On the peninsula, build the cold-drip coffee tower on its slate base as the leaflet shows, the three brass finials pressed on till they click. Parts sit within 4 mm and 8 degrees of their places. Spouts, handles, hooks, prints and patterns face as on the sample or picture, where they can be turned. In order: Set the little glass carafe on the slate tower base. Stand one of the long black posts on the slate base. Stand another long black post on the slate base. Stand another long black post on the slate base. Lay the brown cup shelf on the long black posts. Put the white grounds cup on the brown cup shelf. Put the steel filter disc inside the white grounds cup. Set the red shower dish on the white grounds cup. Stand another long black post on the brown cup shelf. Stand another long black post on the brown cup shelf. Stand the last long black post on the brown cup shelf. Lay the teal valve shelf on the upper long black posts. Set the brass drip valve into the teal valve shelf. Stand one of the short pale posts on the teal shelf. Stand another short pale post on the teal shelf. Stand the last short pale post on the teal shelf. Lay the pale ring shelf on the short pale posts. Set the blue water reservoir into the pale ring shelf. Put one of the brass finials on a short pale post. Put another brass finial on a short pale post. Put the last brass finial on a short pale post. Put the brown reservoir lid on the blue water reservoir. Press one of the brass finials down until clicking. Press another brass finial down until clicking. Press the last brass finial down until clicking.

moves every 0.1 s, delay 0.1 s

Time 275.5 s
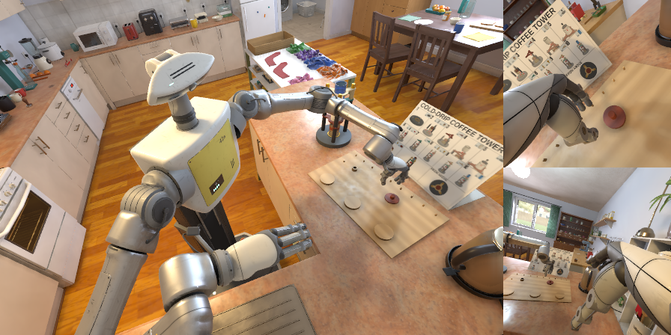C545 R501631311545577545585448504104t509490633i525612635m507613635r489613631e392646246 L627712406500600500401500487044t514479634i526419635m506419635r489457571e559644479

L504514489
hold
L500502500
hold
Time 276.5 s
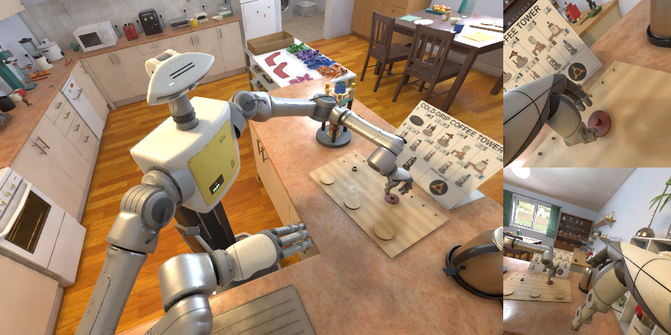C545 R501631311545577546585448504104t509490633i525612635m507613635r489613631e392646246 L629718400501600500401501487044t514479634i526419635m506419635r489457571e560648472

hold
hold
L499506500t500497500i500503500m500503500
L499512500t501494500i500506500m500506500
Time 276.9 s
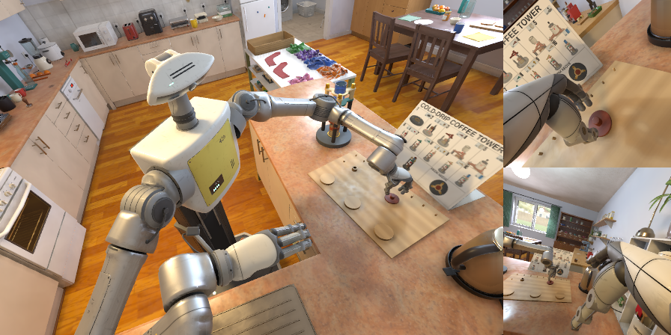C545 R501631311545577546585448504104t509490633i525612635m507613635r489613631e392646246 L629718401501600500401501487044t514479634i526419635m506420635r489457571e560648472

L498515500t501491500i500509500m500509500
L498513500t502490500i500510500m500511500
L498510500t501491500i500511500m500511500
L499506501t501492500i500504500m500504500
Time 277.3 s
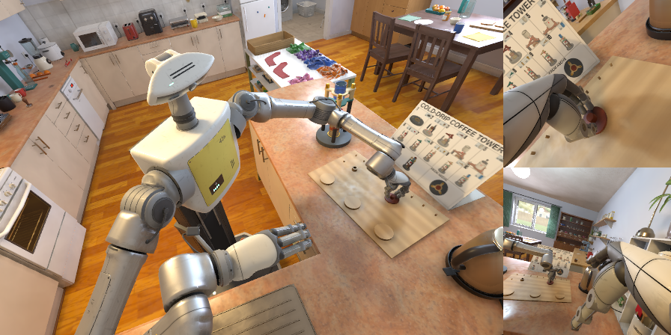C545 R501631311545577546585448504104t509490633i525612635m507613635r489613631e392646246 L629725400500600500401500487023t515469634i526430635m506431635r489457571e560651471

L499503501t500498500i500504500m500504500
Lt500498500i500503500
Lt500501500i500501500m501500500
Lt500494499i499503499m500502499r500500499
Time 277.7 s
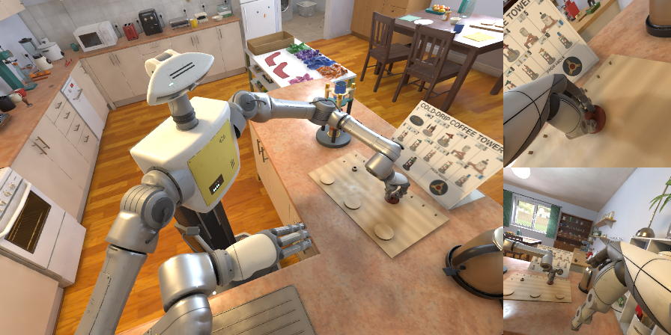C545 R501631311545577546585448504104t509490633i525612635m507613635r489613631e392646246 L629726400501600500401501487013t516464634i526435635m507435635r489457571e560652471

Lt501488496i499505498m500505497r500500497
Lt501484495i499507498m499507497
Lt501486495r500500497
Lt501487496i498508498m500507498r500500497
Lt501487496i498508497r500500497
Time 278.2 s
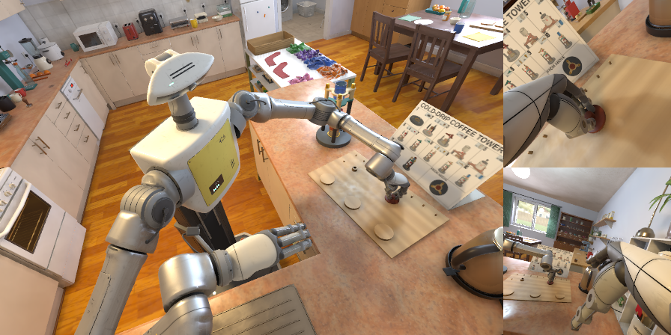C545 R501631311545577546585448504104t509490633i525612635m507613635r489613631e392646246 L629726400501600500401501487009t517461633i526436635m506437634r489457568e560652471

Lt500487496r500500497
L499498501t500486495r500499497
L499493501t500486495r500499497
L499486502t500486495r500499497
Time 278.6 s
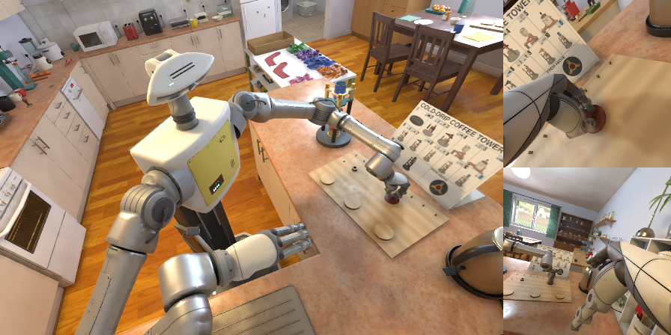C545 R501631311545577546585448504104t509490633i525612635m507613635r489613631e392646246 L629726400501600500401501487009t517462633i525436635m507437635r489456564e560652471

L497477508t500486495e499492509
L494471515500499501500t500486495r500499498
L492465526500496500500t500486495
L490463534500493500500t500486495r500498499
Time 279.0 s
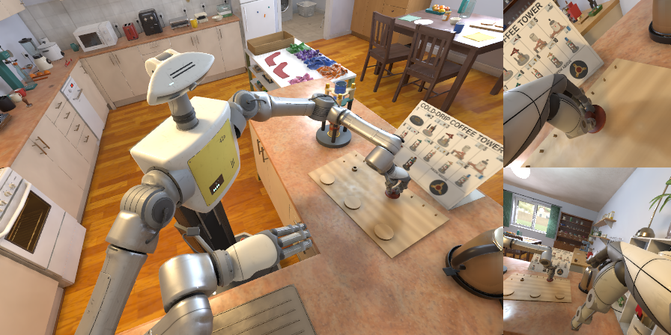C545 R501631311545577546585448504104t509490633i525612635m507613635r489613631e392646246 L628717404500600500401500487009t517462633i525436635m507437635r489455561e559648475

L489463539500491500500t500487495
L487464540500490501500t500487495
L487464542500490501500t500487495
L487465543500490500500t500486496
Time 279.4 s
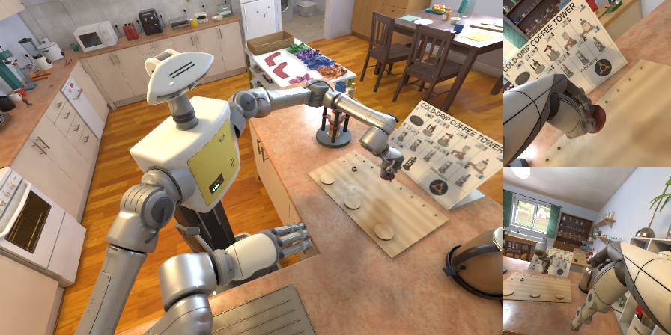C545 R501631311545577546585448504104t509490633i525612635m507613635r489613631e392646246 L624702419501600500403501475009t517462633i525436635m507437635r489453560e555637489

L487465543501489500500t500486496
L487466543501489500500t500486496
L487466543500489500500t499486495
L487466544500489501500t499487495
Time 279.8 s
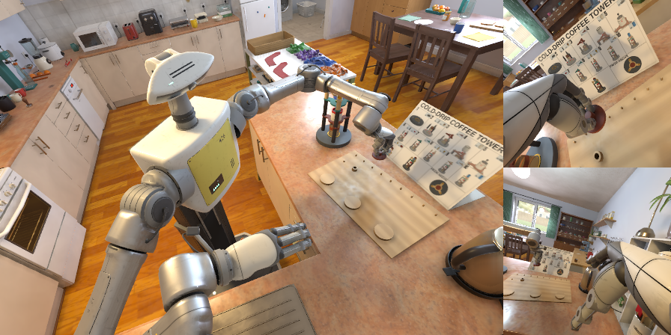C545 R501631311545577546585448504104t509490633i525612635m507613635r489613631e392646246 L619688437502600500408502461009t517462634i525436635m507437635r489453560e549624501

L487466544501489501500t499487495
L487465543501489500500t499487495
L487465543500489500500t499487495
L487466544500490500500t499487496
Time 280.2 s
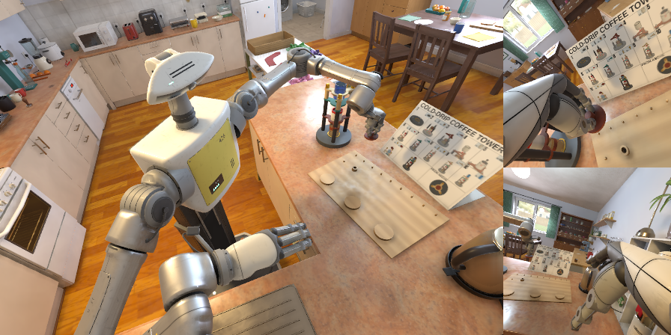C545 R501631311545577546585448504104t509490633i525612635m507613635r489613631e392646246 L614674455502600501415502447009t517462633i525436635m507437635r489453560e539609511

L486466544500490500500t499487496
L486466543501489500500t499487496
L487466542501489500500t499486496
L487466543500489500500t499486496
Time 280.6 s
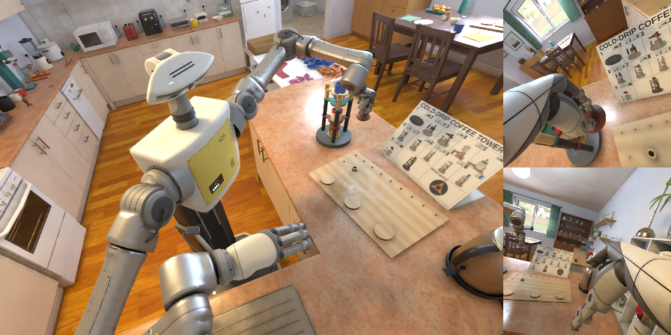C545 R501631311545577546585448504104t509490633i525612635m507613635r489613631e392646246 L608660473502600501424502435009t517462633i525436635m507437635r489453560e527591516

L487466543500489500500t499486495
L486466542500490500500t499487495
L486467542501490500500t499487495
L487468542501490500500t499487495
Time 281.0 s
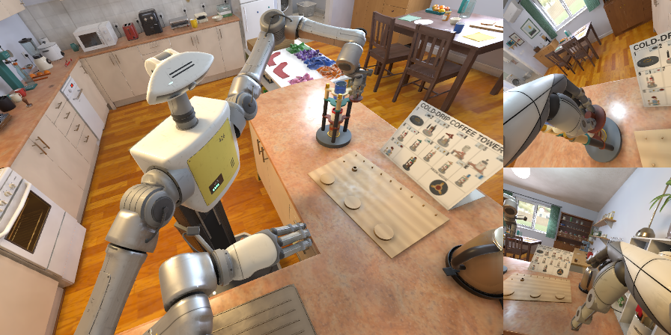C545 R501631311545577546585448504104t509490633i525612635m507613635r489613631e392646246 L603646491502600501435502424009t517462633i525436635m507437635r489453560e513573515

L487476541500490500500t498487495
L488485539500490500500t498487495
L488495537501491500500t498487496
L489502533501493500500t498487496
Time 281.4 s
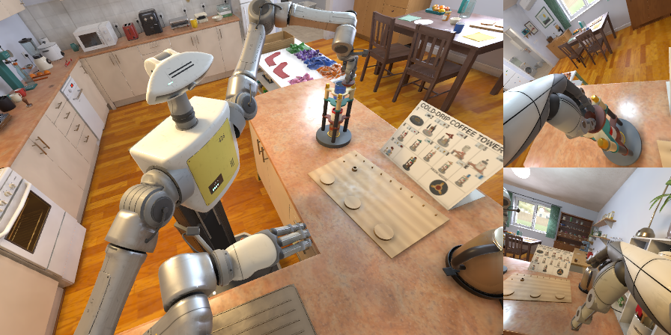C545 R501631311545577546585448504104t509490633i525612635m507613635r489613631e392646246 L598636509502600502447502415009t517462633i525436635m507438635r489453560e504563513

L491506525500496500500t498487496
L494505517500498500500t498486496
L496502508t498486496
Lt498486495
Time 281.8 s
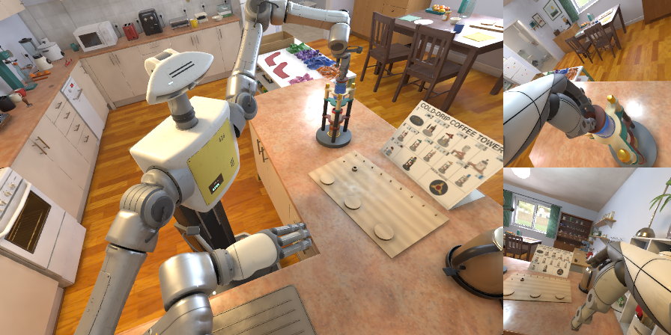C545 R501631311545577546585448504104t509490633i525612635m507613635r489613631e392646246 L595638520502600502453502412009t517462633i525436635m507438635r489453560e501561513

Lt498487495
L499499500t498487495
Lt498487495
L499501500500500502500t498487495
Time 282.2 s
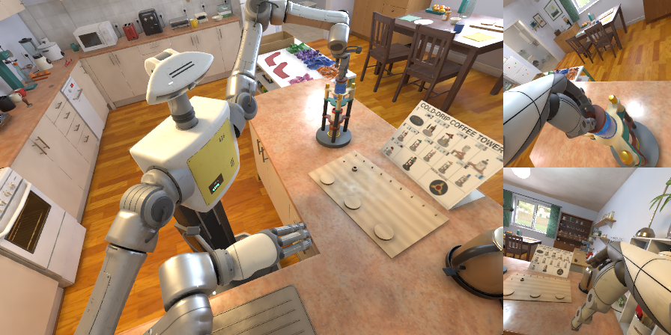C545 R501631311545577546585448504104t509490633i525612635m507613635r489613631e392646246 L595639520502600502454503411009t517462633i525436635m507437635r489453560e501561513

L500503499499500504500t498487496
L500504499499500504500t498487496
L500505499t497487496
L499505499t497486496
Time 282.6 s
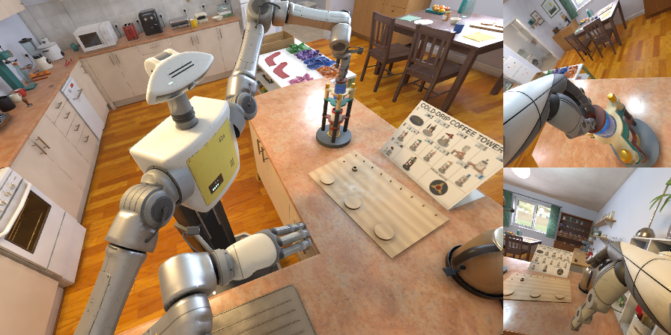C545 R501631311545577545585448504104t509490633i525612635m507613635r489613631e392646246 L595640520497600501454500411009t517462633i525436635m507438635r489453560e503562513

L498505500t497486495
L498505500t497486495
L498504500t497487495
L498502500t497487495
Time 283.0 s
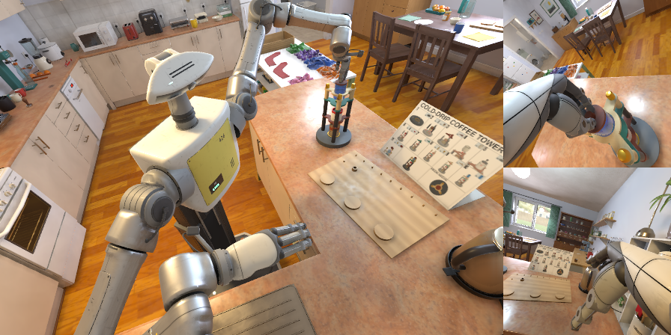C545 R501631311545577545585448504104t509490633i525612635m507613635r489613631e392646246 L596643520497600501454500411009t517462634i525436635m507437635r489453560e504563513

Lt497487495
Lt497486496m500505498
Lt497486496
Lt498490496i499505498m500504498
L499500500t499497499i500502500m500501500
Lt500501500i500499500m500499500
L499499500
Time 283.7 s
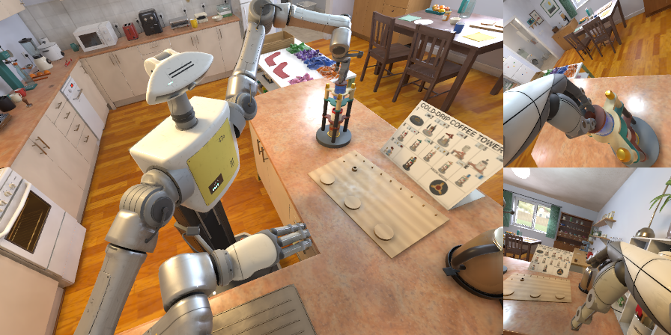C545 R501631311545577546585448504104t509490633i525612635m507613635r489613631e392646246 L595643520497600501454500411010t516462633i526436635m507437635r489453560e504563513

Lt500501500i500499500m500499500
Li500499500m500499500
Lt500503500i500497500m500497500
L498498500t499506500i500493500m500492500r500501503
L498497500t499508500i500492500r500501506
L499493500t499505500i500495500r500501506
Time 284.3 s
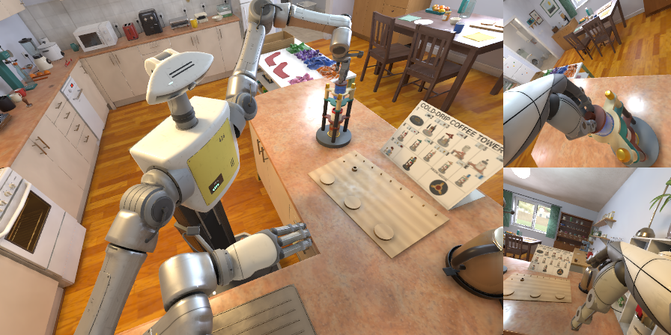C545 R501631311545577545585448504104t509490633i525612635m507613635r489613631e392646246 L596643520497600501454500411018t516466634i526432635m507433635r489453561e504563513

L499489500t500501500i500499500m500499500r500501506
L498485500r500502505
L498483500r500502504
L498484500
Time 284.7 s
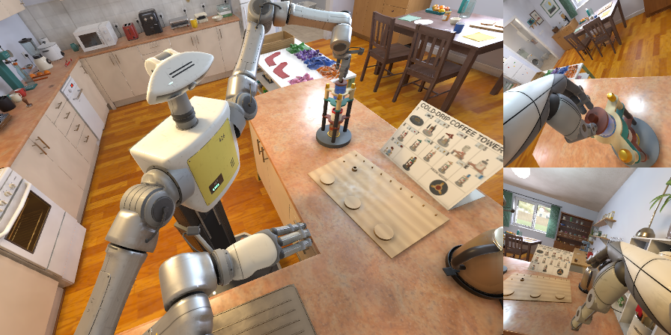C545 R501631311545577545585448504104t509490633i525612635m507613635r489613631e392646246 L596638520497600501454500411027t515470634i526428635m507428635r489456570e502562513

L498488500
L499493500
L499497500
hold
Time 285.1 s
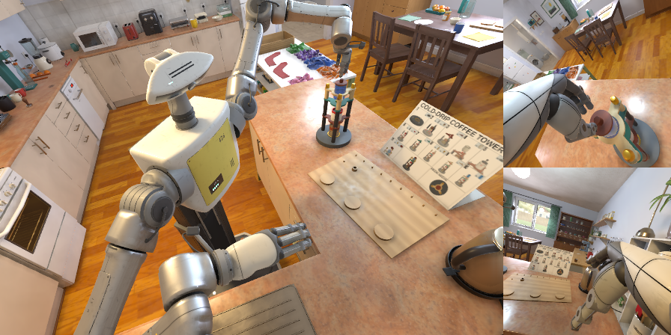C545 R501631311545577545585448504104t509490633i525612635m507613635r489613631e392646246 L595634520497600501454500411026t515470634i526428635m507428635r489457571e502561513

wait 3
L498499499
hold
L498499499
hold
hold
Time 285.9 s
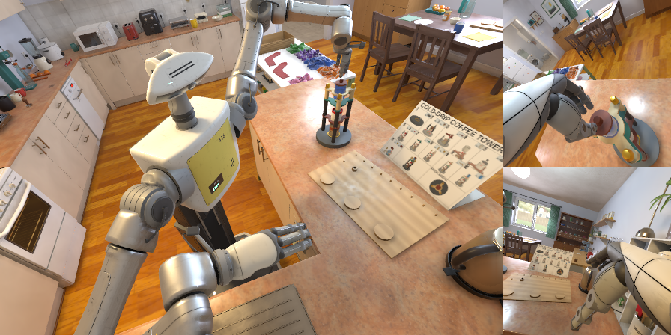C545 R501631311545577545585448504104t509490633i525612635m507613635r489613631e392646246 L595635520497600501454500411026t515470634i526428635m507428635r489457571e502561513

hold
Lt500498501i500496501m500499501
Lt502485500i502478502m501485504r500501507
Lt508457491i503443490m500457504r498492536
Lt513437475i502433478m499426488r494447558
Lt513441468i501447473m498431478r491399535
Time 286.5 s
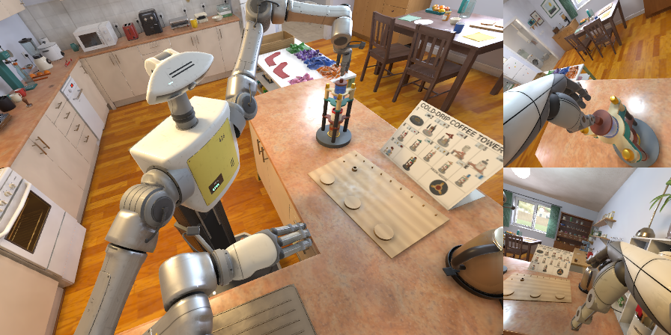C545 R501631311545577545585448504104t509490633i525612635m507613635r489613631e392646246 L595634520497600501454500411034t520444631i528388633m507399641r489456595e501561513

Lt507467478m498452473r493402501
Li500490491r499442480
Lt500499499i498501501m499494494
Lt499507502i493524519m499521514r501506504
